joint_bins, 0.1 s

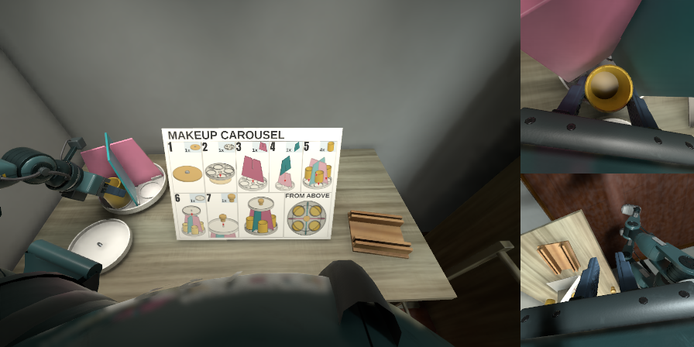R joints 103 93 -101 119 -75 90 -79, 317 -377 241, -7 25 -97, -97 -25 0, 25. L joints 93 105 -123 104 -101 35 5, 334 549 80, 43 1 -90, 4 -100 0, 56. Torso joints 456. Base. Head 19 48. Camera 104 25 582, 63 22 -74, 33 -95 0

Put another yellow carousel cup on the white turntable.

128 128 128 128 128 128 128 58 128 128 128 128 127 127 129 165 128 128 128 128 128 128
